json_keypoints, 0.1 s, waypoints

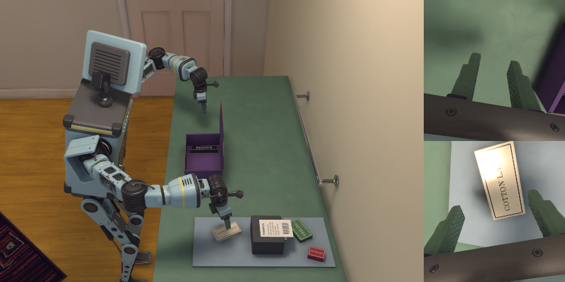R 577 -437 99, 13 6 -99, 39 -92 0, 78. L 485 294 143, 13 -2 -99, 3 -100 2, 34. Base. Camera 543 -1541 1435, -1 77 -64, 100 0 -1
{"right": {"points": [560.7, -444.8, 217.3, 557.4, -392.2, 98.8, 596.2, -482.6, 98.4]}, "left": {"points": [470.2, 296.1, 262.2, 486.2, 267.1, 143.7, 484.7, 321.2, 142.7]}, "base": [0.0, 0.0, 0.000]}

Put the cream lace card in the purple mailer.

{"right": {"points": [567.2, -453.9, 192.4, 562.3, -400.4, 73.7, 603.2, -493.2, 73.6]}, "left": {"points": [469.5, 295.3, 262.7, 486.6, 267.3, 144.1, 485.1, 321.3, 143.5]}, "base": [0.2, -0.5, 0.000]}
